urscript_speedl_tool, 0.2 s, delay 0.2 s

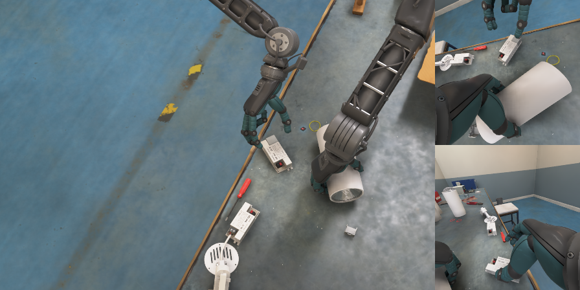R 36 1271 737, 29 79 -55, -89 0 -46, 66, tips 15 7 125, 24 87 126, 6 87 125, -10 40 66. L 198 1313 646, 54 84 3, 84 -54 6, 72, tips 16 -3 125, 21 -90 126, 4 -91 126, -12 -91 121. Base. Camera 1352, -7 87 49, 100 8 0

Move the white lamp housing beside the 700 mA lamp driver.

speedl(in_tool([-0.020, -0.001, 0.017, 0.00, 0.00, 0.00]), a=5) # right
rq_move(96) # right
set_thumb([-0.001, 0.024, 0.000]) # right
set_index([0.000, -0.014, 0.000]) # right
set_middle([0.000, -0.021, 0.000]) # right
set_ring([0.000, 0.000, 0.000]) # right
speedl(in_tool([-0.002, -0.003, 0.001, 0.00, 0.00, 0.00]), a=5) # left
rq_move(103) # left
set_thumb([-0.009, 0.096, 0.031]) # left
set_index([-0.001, -0.055, 0.010]) # left
set_middle([0.000, -0.027, 0.004]) # left
set_ring([-0.003, -0.016, 0.003]) # left
set_base([0.000, 0.000, 0.00])
